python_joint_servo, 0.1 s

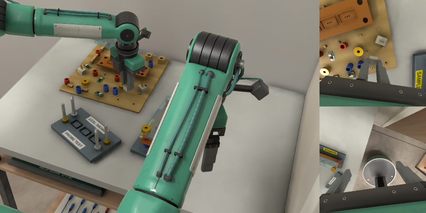R joints 49 5 -50 89 43 -115 58, 578 11 301, 0 0 -100, 0 -100 0, 110. L joints 4 40 -8 86 40 -85 38, 483 495 55, 1 0 -100, 56 -83 0, 17. Torso joints 856. Base. Camera 384 -531 917, 14 72 -68, 99 -15 5
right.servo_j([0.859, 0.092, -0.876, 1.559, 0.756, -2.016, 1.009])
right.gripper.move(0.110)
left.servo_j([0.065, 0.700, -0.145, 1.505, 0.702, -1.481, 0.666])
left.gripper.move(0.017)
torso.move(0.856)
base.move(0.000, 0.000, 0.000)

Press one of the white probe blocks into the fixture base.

left.servo_j([-0.004, 0.750, -0.186, 1.611, 0.738, -1.463, 0.505])
left.gripper.move(0.000)
base.move(0.000, 0.000, -0.001)
